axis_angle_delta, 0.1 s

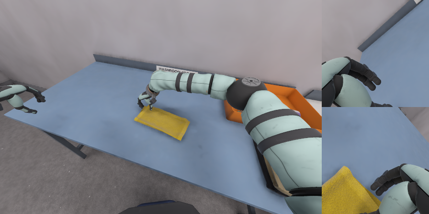R 598 24 866, -7 -11 -99, 50 85 -13, 42, tips 13 12 105, 18 67 105, 4 67 105. L 500 403 1013, 18 0 -98, -98 1 -18, 36, tips 13 -15 105, 17 -63 105, 3 -63 105. Base. Head -6 34. Camera 190 -7 1297, 68 -8 -72, -10 -100 2

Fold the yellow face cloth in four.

right position: 0.5 1.7 -1.4; rotation: 0.15 -0.97 0.17 0.3; gripper: 4.2; thumb: 0.0 0.0 0.0; index: 0.0 0.0 0.0; middle: 0.0 0.0 0.0
left position: 0.0 0.0 0.0; gripper: 3.6; thumb: 0.0 0.0 0.1; index: 0.0 0.0 0.0; middle: 0.0 0.0 0.0
base: 0.0 0.0 0.0
